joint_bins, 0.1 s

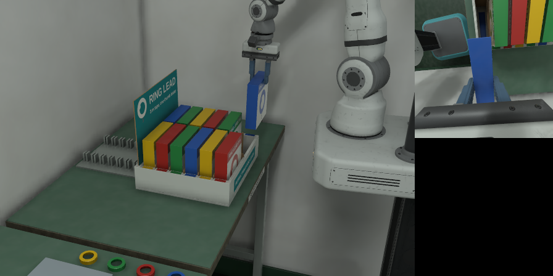R joints 29 6 135 0 38 -113, 362 -169 249, 1 -1 -100, 99 -11 1, 35. Torso joints 579. Base. Camera 191 1380 772, 19 -88 -43, -98 -22 1

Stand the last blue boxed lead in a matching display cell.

113 127 133 128 123 143 73 128 128 128 128
